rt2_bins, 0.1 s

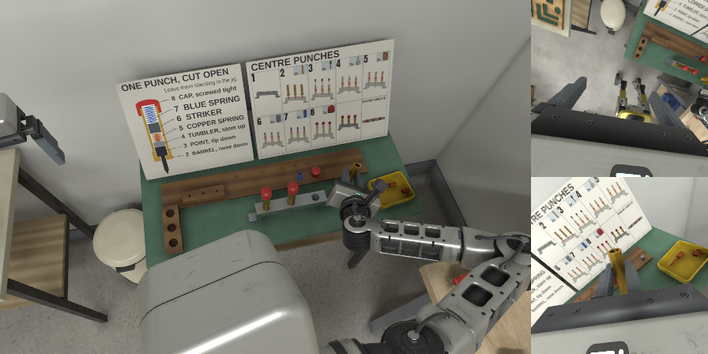R 465 -356 167, 81 -39 -43, -52 -82 -23, 19. L 472 254 540, 0 0 -100, 0 -100 0, 110. Base. Camera 102 -10 1024, 44 -14 -89, -31 -95 0

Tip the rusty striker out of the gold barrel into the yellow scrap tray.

0 130 135 129 120 119 139 255 128 128 128 128 128 128 0 128 128 128
